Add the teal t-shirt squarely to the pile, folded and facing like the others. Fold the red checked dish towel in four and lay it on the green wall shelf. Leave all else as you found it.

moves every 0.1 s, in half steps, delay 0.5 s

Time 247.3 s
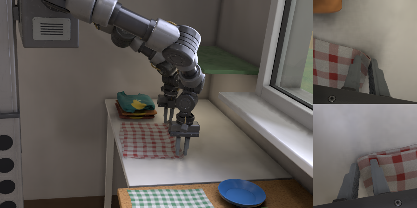C519 R535656568500600500401500487027e521543526 L525656648500600500599500513021e468555644

R503458505500486500500 L465456491500486500500
R501466506500480500500e509468507 L451464487500480502500
R501470510500476500500 L442468484500476502500
R500476514500474500500 L436476481500474500500
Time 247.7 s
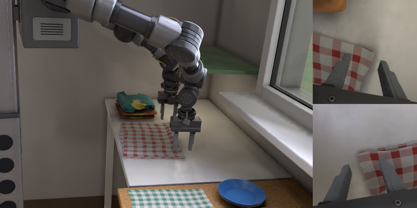C519 R536648568500600500401500485056e523537523 L524649648500600500599500515056e472545657

R502486516500472500500 L436484479500472500500
R506494519500472500500 L439494476498472502500
R509498519500470500500 L443500472498470502500
R511500524500470500500 L445502470498470502500
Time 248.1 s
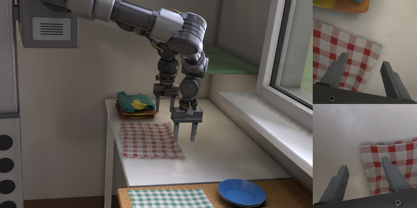C519 R537641569500600500403500476056e525533523 L518641646500600500597500524056e471539669

R511502526500468500500 L447502471498468500500
R508502531500468500500 L450502469498468500500
R506500533500468500500 L450502465498468500500
R505500535500466500500 L455502462498466500500
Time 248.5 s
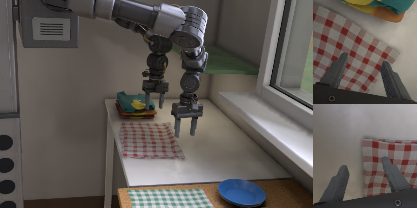C519 R537638572500600500409500458056e525529526 L505637642501600500591499542056e468539680

R505502535500466500500 L457504460496466497500e495516495
R503502537500466500500 L463502459496466497500e504504488
R501502538500466500500 L465502459498466498500e506504483
R499502538500466498500 L469504459498466498500e505512478
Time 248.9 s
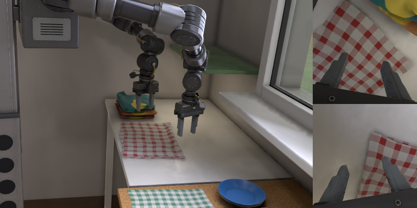C519 R539638577500600500420500439056e525529532 L495638636501600499580500561056e465544684

R497502538500466498500 L473504460498466498500e505512475
R493504537500468500500e489510533 L477504461498468500500e512502469
R491504539500468500500 L483504461500468500500e513500465
R487506535500468500500 L487504462500468498500e509508465
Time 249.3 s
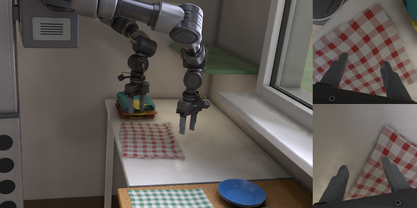C519 R540638584499600500437500423056e524528540 L486638628503600497563500578056e464547683

R485508534500468500500 L491506462500468498500e505514466
R484510532500470500500 L495510465498470498500
R481510534500472500500e487516524 L498510467498472498500
R480512532500472500500e487520520 L500512468500472498500
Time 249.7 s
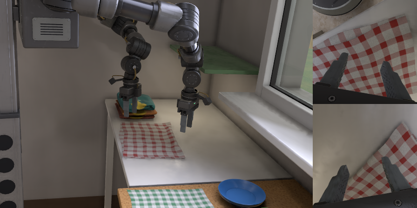C519 R540639592500600500457500410056e523529548 L481639621505600497543500590056e465548678

R480512528500472500500 L504512470500472500500
R480512526500474498500 L506512473500474500500
R479512523500476500500 L507512477500476498500
R477512521500476500500 L507512479500476498500
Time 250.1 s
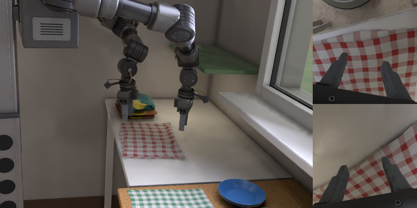C519 R537640599500600500477500403056e520530555 L479640613507600498523500597056e466550671

R479512517500478500500e490516513 L509512481500478498500
R484510514500482500500e491518507 L506510485500482500500
hold
hold
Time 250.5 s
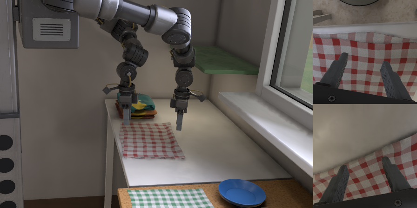C519 R533643605500600500496500400056e518533560 L480643607507600500503500600056e466554664

L500500500
hold
R498502500 L500502500
R494512499 L498510500
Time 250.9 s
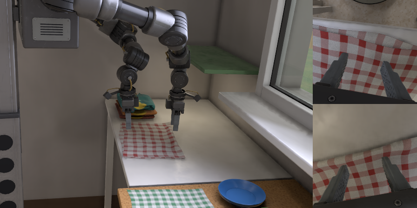C519 R529645609500600500512500401056e515536564 L481645603508600501487500599056e466557659

R490522499 L496522499
R488530498 L496532497
R488534498 L496536497
R490538499 L498538500
